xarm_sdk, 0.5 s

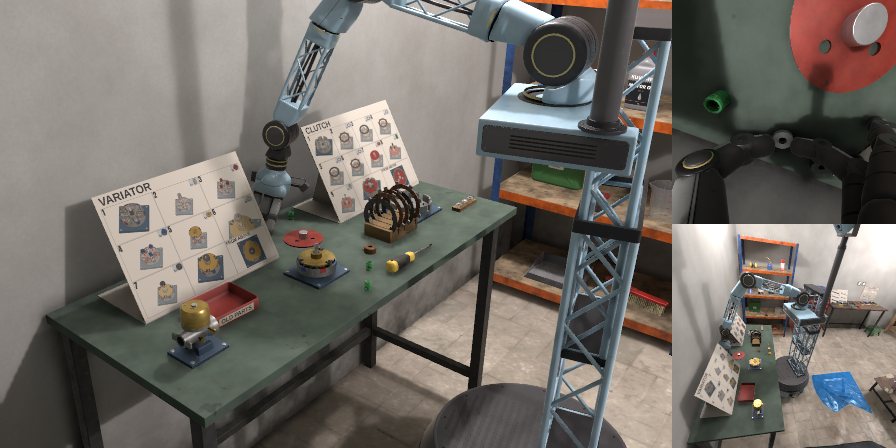R 806 31 11, 15 9 -98, -24 97 5, 17, tips 0 -23 158, 30 110 168, 0 18 160, -30 103 173. Camera -129 1570 832, 38 -82 -42, -91 -42 0
arm.set_servo_cartesian([806.1, 30.8, 11.3, 177.1, 9.7, -166.6])
arm.set_gripper_position(97)
arm.move_thumb(0.0, -23.0, 157.9)
arm.move_index(30.3, 109.6, 168.3)
arm.move_middle(0.0, 17.7, 159.5)
arm.move_ring(-30.3, 102.7, 172.5)

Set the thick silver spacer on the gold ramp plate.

arm.set_servo_cartesian([744.6, 19.0, 57.4, 177.3, 11.4, -176.2])
arm.set_gripper_position(14)
arm.move_thumb(0.0, -19.5, 156.4)
arm.move_index(30.3, 100.4, 173.7)
arm.move_middle(0.0, 12.7, 158.5)
arm.move_ring(-30.3, 99.6, 173.6)
